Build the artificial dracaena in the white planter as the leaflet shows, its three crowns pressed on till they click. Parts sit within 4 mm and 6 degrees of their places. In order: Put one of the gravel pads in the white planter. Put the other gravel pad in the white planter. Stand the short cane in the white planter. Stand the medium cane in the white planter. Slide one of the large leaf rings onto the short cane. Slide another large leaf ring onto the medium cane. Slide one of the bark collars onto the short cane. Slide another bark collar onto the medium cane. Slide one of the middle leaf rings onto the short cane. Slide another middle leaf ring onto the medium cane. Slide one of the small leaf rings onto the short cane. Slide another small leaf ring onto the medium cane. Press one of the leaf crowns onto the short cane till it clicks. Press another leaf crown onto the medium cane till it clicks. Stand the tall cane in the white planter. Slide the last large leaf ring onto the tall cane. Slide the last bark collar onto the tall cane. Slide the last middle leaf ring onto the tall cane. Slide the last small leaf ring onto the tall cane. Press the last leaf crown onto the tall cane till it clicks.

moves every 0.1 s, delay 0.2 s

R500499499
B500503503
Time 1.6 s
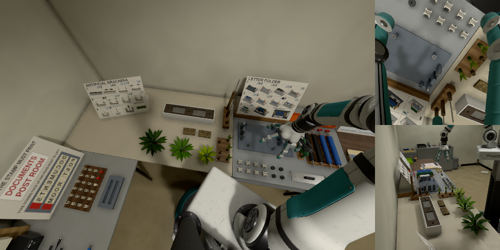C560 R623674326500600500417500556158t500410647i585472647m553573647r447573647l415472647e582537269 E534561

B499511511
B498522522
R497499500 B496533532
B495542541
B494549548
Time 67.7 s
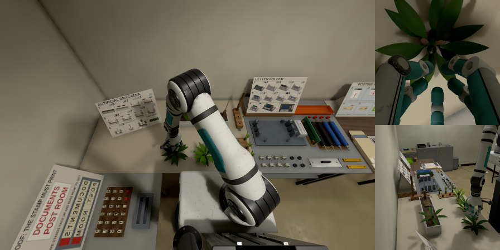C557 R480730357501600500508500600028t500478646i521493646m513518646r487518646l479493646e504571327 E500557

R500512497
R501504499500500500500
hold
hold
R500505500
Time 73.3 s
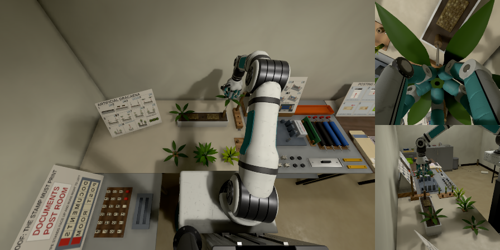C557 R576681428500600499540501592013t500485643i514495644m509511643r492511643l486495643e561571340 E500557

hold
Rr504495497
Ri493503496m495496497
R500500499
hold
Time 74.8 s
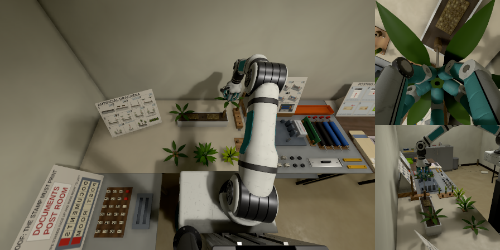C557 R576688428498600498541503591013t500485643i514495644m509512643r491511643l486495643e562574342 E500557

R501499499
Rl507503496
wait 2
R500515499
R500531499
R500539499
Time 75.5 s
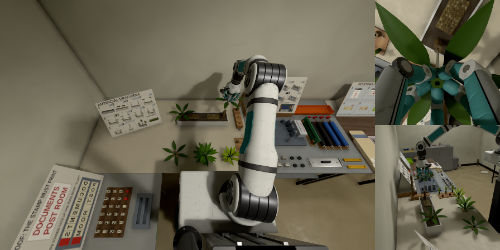C557 R576689428498600498541502591013t500485643i514495644m509512643r491511643l486495643e562576343 E500557

R501538500
R500538499
R500535498
R500523498
R501510499i495502497m497497498r503496497l505502497
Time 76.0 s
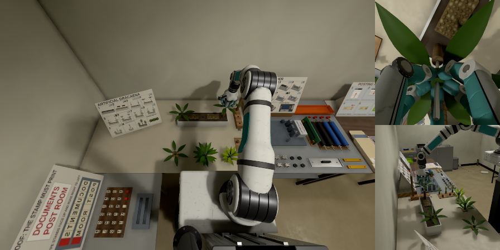C557 R576708428498600498541503591013t500485643i514495644m509512643r491511643l486495643e563587347 E500557

R501501499t500501500i498501499m499499499r501499499l502501499
Rt500499500i501500500m500501500r500501500l499500500
R500499499
hold
hold
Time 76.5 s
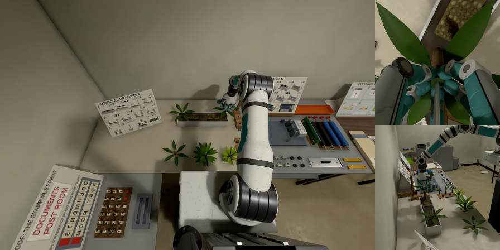C557 R576714428498600498541503591015t500484644i515495644m509513643r491513644l485495644e563591348 E500557

hold
R500500499
R500501499t500498500i501500500m501501500r499501500l499500500
R501501499t500496500i504499500m502503500r498503500l497499500
R501500499m502503500r498503500l497499500
Rt500497501i505498501m502503501r497503501l497499501
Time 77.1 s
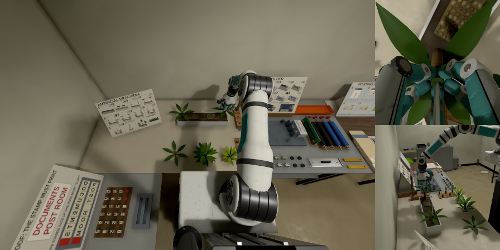C557 R576715428498600498541503591018t500483643i516495644m510513643r490513644l484495644e563591348 E500557

Rt500496502i505498502m503504502r497504502l496498502
Rt500495502m503504502r497504502l495498502
Rt500496502i504499501m503504502r498504502
Rt500497501l497499501
Rm501502501r499502501
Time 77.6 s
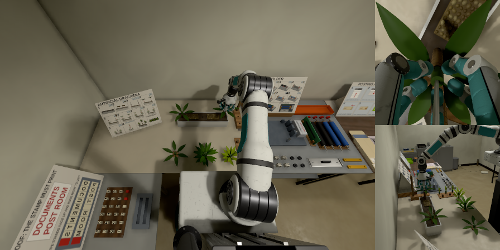C557 R576715428498600498541503591031t500476645i522493646m514519645r486518646l478493645e563591348 E500557

Rl498500501
R500498499
R500488499
R500475499
R500461499
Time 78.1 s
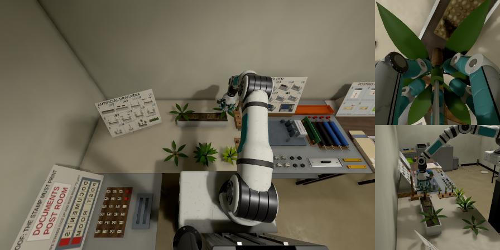C557 R576714428498600498541503591035t500474646i524492646m515521646r485521647l476492646e563591348 E500557

R500452498
R501450499
R501455498r500499500l501500500
R503467493499499500500t500501500i498501500m499498500r502497499l503501499
R506478487499498500500t500504498i493502497m496494497r505493496l508502496
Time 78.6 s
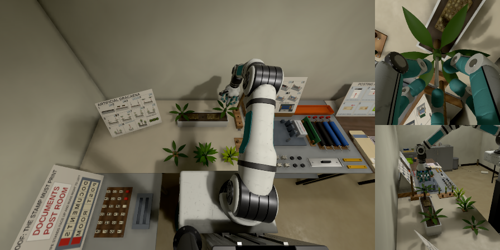C557 R576690428498600498541502591035t500474646i524492646m515521646r485521647l475492647e562576342 E500557

R512492476500496500500t500499500i501500500m501500500r501500500l501500500
R518504465500494500500t500502500i497501499m498498499r502498499l503501499
R520516459500493500500t500504499i494502498m496495498r503495498l506502498
R520524459500493500500t500507497i491503496m494493496r505493496l509503496
R519531460500492500500t500498501i504498502m502503502r497504502l495498502
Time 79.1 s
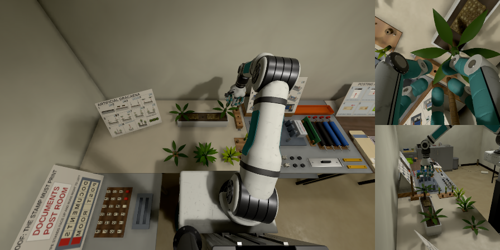C557 R582687417498600498535502594028t500476646i521493645m513518645r488517645l480494645e564567337 E500557

R518534463501492500500
R517538464501492499500
R516539466500491499500t500498501i503499501m502503501
R515541468500491500500
R514543470500492500500
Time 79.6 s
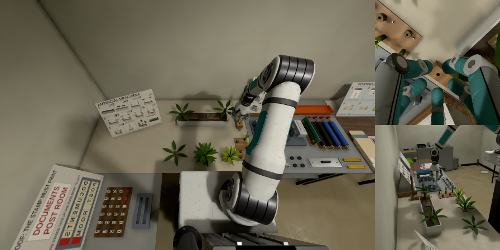C557 R592706397499600499520501598032t500476646i523492646m514519646r486519646l477492646e571565334 E500557

R514544472501492499500
R513545475501492499500
R511545477501493500500
R509544481500494500500
R506537487500496499500
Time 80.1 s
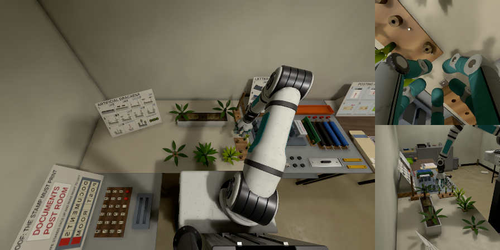C557 R599730382499600499505501600033t500475646i523492646m514520646r486520646l477492646e579576338 E500557

R504528494501498499500
R501515498
hold
R500499499500500500500
hold
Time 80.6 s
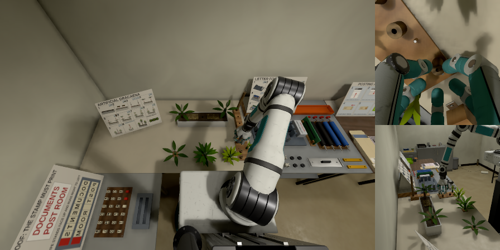C557 R601745378500600500500500600033t500475646i523492646m514520646r486520646l477492646e584589341 E500557

Rt500501500i499501500m500499500l501500500
R500505500t500503499i496501499m498497499r502497499l504501499
R500511500t500501500i499500500m500499500r500499500l500501500
R500515500r499500500
R500515500r499501501
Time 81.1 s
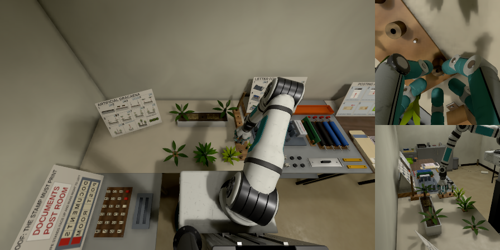C557 R602747378500600500500500600030t500477646i522493646m514519646r487519646l479493646e585589341 E500557

R500512499
R500508499
R500503499
hold
hold
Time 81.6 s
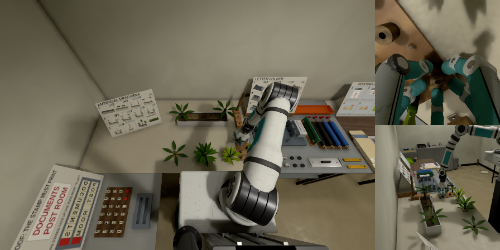C557 R602753378500600500500500600031t500476646i522492646m514519646r486519647l477493646e585596343 E500557

Rt500501500m499500500r502498499l501500500
Rt500505500i496502500m497497500r504495499l504501500
Rt500508500i493503500m495494500l507502500
Rt500505500m498496500r503496500l507502500
Rt500505500m497496500r503497500
Rt500501500i496501500m497496500r503496500l505501500
Rt500502498i497501498m498497498r502497498l503501498
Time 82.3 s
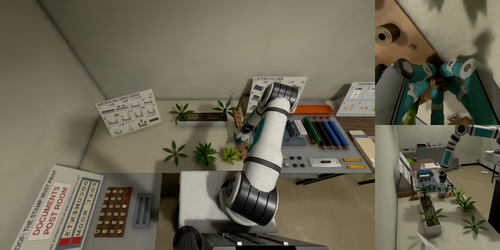C557 R602753378500600500500500600020t500483647i517495646m511515647r489515646l482495647e585596343 E500557

R500500499t500506496i492502495m495493495r505493495l507502495
Rt500510494i488504492m493490492r507490492l512504492
Ri488504493m493490493r507490493
hold
Rt500509496
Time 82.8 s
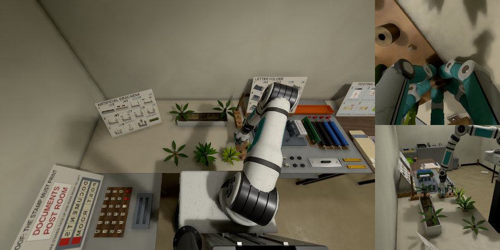C557 R602753378500600500500500600016t500484646i514495645m509513646r491513646l486495645e585596343 E500557

hold
hold
R500488499
R498477500
R492470503
